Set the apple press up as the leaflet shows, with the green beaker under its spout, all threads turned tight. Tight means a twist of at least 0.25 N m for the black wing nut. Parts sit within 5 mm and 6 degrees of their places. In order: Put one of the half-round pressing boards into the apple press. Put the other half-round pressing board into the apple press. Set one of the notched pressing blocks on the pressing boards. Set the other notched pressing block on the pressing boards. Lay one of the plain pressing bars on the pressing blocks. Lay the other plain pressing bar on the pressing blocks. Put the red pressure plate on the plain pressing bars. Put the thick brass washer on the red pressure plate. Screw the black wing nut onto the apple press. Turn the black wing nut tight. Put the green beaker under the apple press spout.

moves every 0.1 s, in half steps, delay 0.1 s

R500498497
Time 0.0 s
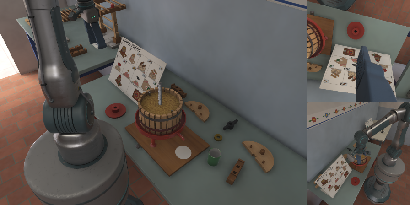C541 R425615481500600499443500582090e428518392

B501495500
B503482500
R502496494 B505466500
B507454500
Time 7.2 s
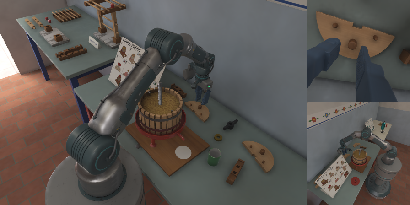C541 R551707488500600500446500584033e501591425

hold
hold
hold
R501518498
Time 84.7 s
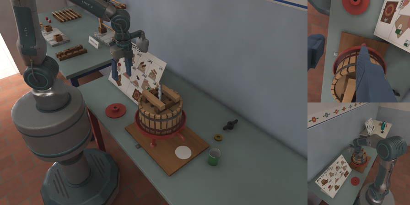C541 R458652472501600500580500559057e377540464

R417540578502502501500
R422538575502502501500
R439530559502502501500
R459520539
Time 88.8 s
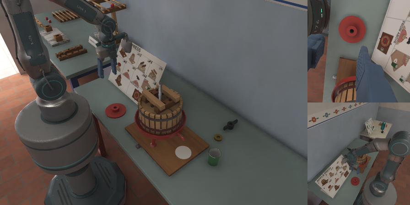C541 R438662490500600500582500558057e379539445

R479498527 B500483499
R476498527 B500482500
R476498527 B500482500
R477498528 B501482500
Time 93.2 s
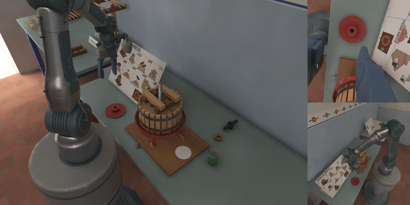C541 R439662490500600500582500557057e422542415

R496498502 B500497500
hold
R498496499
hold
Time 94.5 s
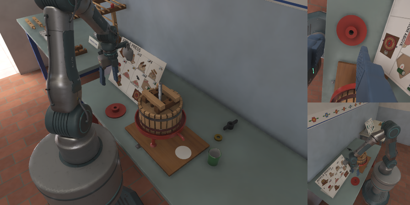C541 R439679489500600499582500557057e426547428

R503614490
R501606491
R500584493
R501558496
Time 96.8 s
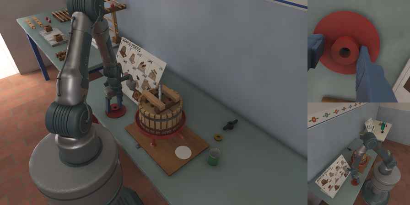C541 R439720487500600500581500558057e432566456

R500498497500500500460
R501498498500500500490
R501498498500500500490
R501494498500500500490
R501478498
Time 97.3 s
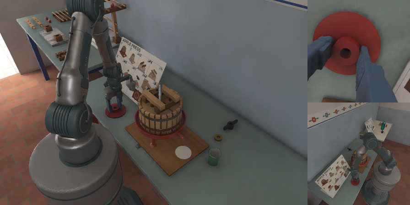C541 R439720487500600500581500558043e432566456

R502452497
R514416488502496501500
R529386477500492500500
R544376468500488500500
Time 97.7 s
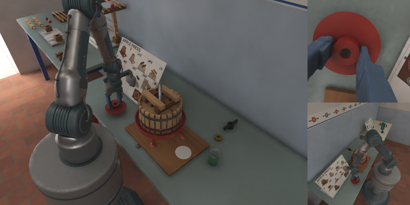C541 R442707485500600500580499560043e431557444

R551380466500486500500
R553386466499486502500
R554384464499486502500
R553384465499486499500
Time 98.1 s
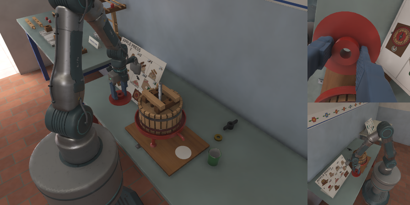C541 R451687479500600500574500567043e431548428

R553384462499484499500
R554384463499484499500
R556384463500484500500
R559388461500484500500
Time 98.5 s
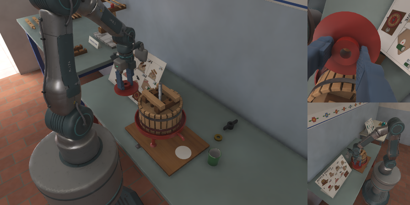C541 R463662471500600500565500576043e426540405

R562390458500484500500
R569396455499482498500
R576402451499480498500
R583418444497478500500
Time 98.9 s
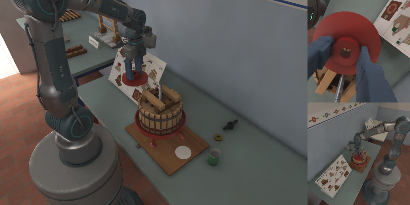C541 R476642463500600501555499584043e422539395

R591432439497476499500
R597456436497474499500
R592476439500474500500
R567500455500480500500
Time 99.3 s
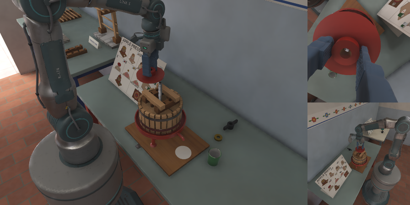C541 R492633452500600500541500591043e423539394

R539512475497488499500
R515510488
hold
R499494498
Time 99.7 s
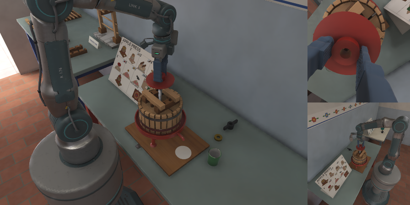C541 R500636447500600500534500594043e427539396

hold
hold
hold
R497500503
R496506508
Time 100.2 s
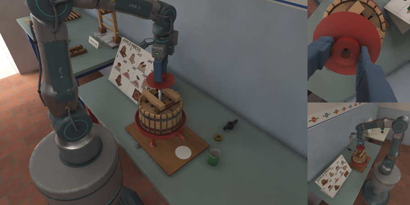C541 R500636447500600500534500594043e427539396

R496508506
R499506503
R497504499
R497506499
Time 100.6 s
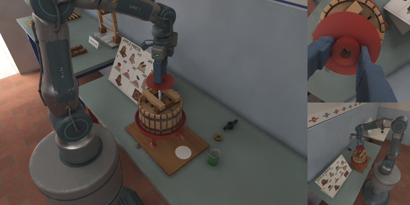C541 R500639448500600500534500594043e428540397

R497514499
R499524498
R499530498
R499528498
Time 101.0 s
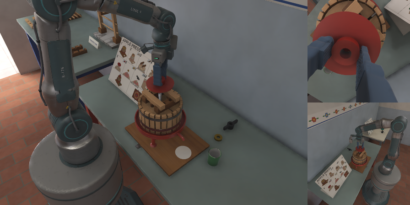C541 R500644448500600500534500594043e430540398

R497526499
R497526499
R497526499
R497524499
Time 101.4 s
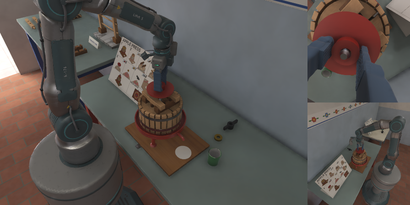C541 R500651448500600500534500594043e433541400

R497516499
R497506499
hold
hold
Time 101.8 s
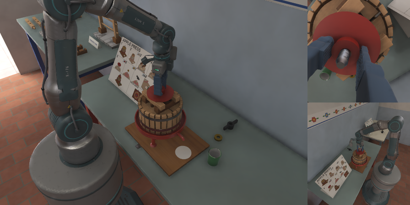C541 R500655448500600500534500594043e434541401

R499500498500500500511
hold
hold
hold
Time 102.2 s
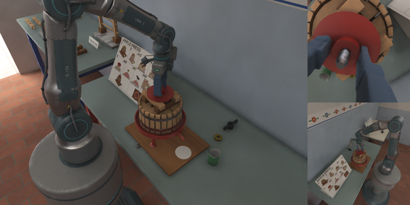C541 R500655448500600500535500594054e434541401

R497498499
R498494501
R499488503
R499476503
R498460501
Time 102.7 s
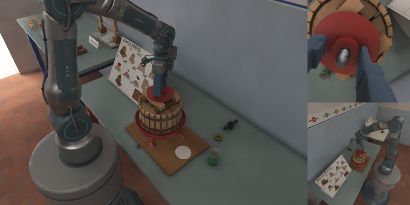C541 R500654449500600500535500594054e434541401

R500434500
R504420499
R519438495500496500500
R540472492503492501500
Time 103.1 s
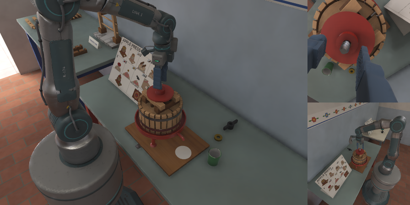C541 R501641449500600500534500594054e430540398

R570514488504486501500
R594544486506482500497
R604566483506480500500
R601576484506482498500
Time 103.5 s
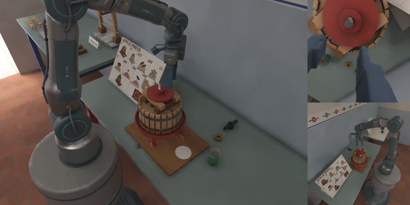C541 R513643447499600503526497597053e438542401

R595584483505482497500
R589590485507484497500
R583596487506484497500
R581598487506484497500
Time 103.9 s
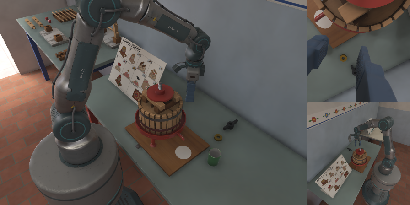C541 R533660444498600507514493599051e458549407

R579600488506484497500
R577602488506486498500
R576602489506486496500
R576602488506486496500
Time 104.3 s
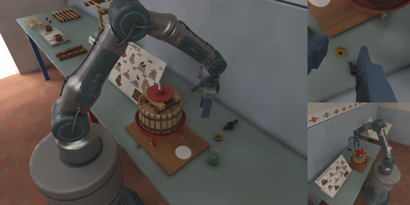C541 R549680442498599511503489599051e477561409

R574600488506486496500
R566598490504488496500
R548580495502492496500
R526558498502496496500
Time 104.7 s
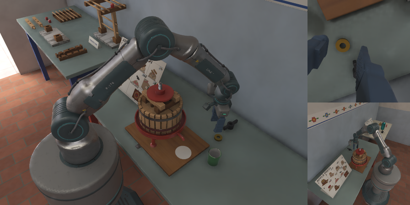C541 R566703439497599515493485599051e497581410

R510528501
R502510500
hold
hold
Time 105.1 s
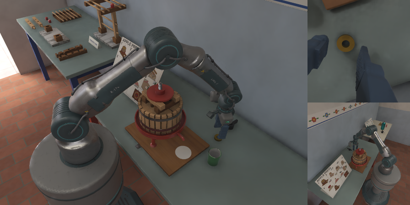C541 R568709439498599516491484598051e499584411

hold
hold
R496496502
hold
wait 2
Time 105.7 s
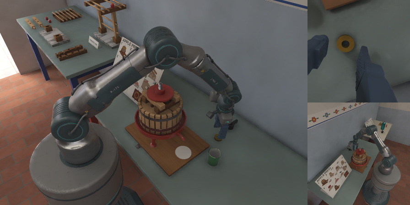C541 R568709439499599516491484598051e499583411

R502516504500498500500
R508536505
R508554505
R504556502
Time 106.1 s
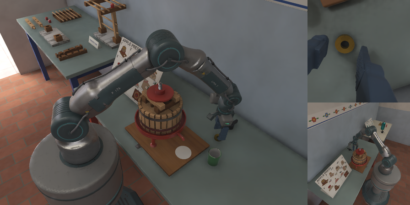C541 R569714440498599516490484598051e500586411

R500542498
R498524496500500500460
R498506496500500498460
R498500498500500498460
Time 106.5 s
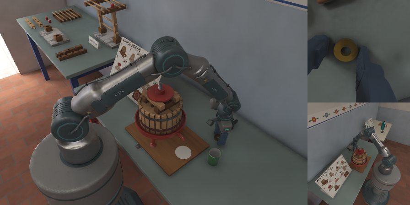C541 R570722440498599516491484598050e504592412

R498500502500500500460
R498496500500500500490
R496478502500500500490
R492456501500500500490
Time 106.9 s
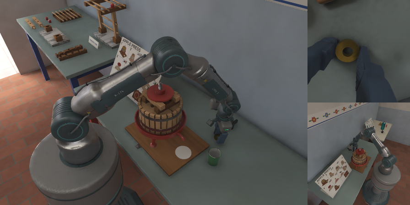C541 R570721439498599516491484598038e504592412

R477422504
R459400504
R441388508
R431390509
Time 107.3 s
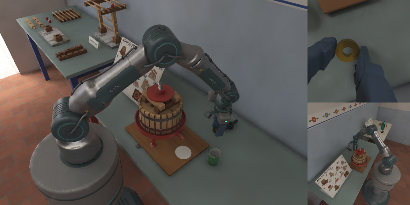C541 R564706440499599516491484598038e498582411

R427394511
R427394509
R425394508
R425394510
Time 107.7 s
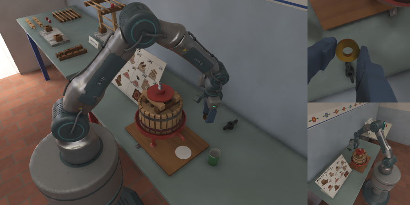C541 R548683442499599516491484598038e477561409

R427394511
R427394511
R423394510
R419398510
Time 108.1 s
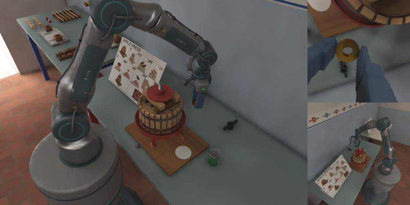C541 R536665444499599516491484598038e463551406

R414402511
R410408511
R404414512
R398424512
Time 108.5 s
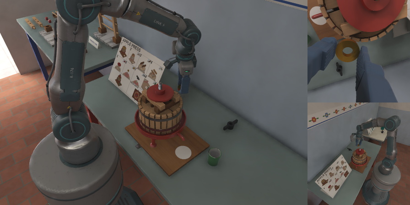C541 R519646446499599515491485598038e443543401

R400442514
R408462513
R435490509500500502500
R463512504
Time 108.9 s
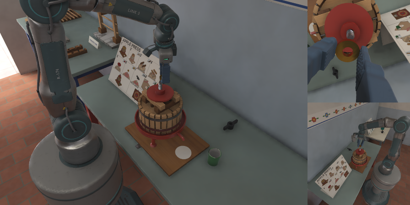C541 R500636448499599515490485598038e426539394

R486516501
hold
hold
hold
